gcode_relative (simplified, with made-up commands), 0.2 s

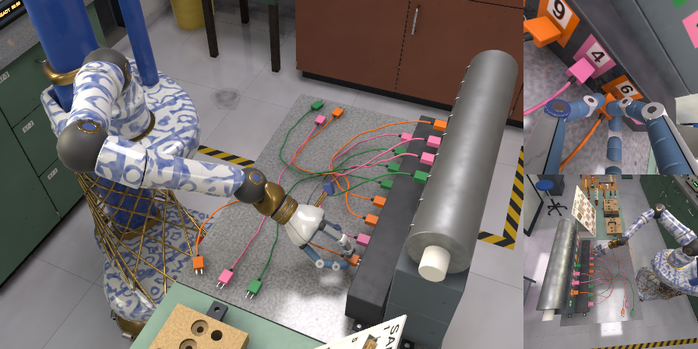R 715 155 852, 77 38 -51, 56 -78 28, 9, tips 0 -17 146, 2 1 139, -12 14 146. Base. Camera 1103 -331 1754, -55 40 -73, 64 77 -6

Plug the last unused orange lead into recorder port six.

G91 G1 X3.8 Y1.0 Z-0.1 A0.0 B0.0 C0.0 S0.0
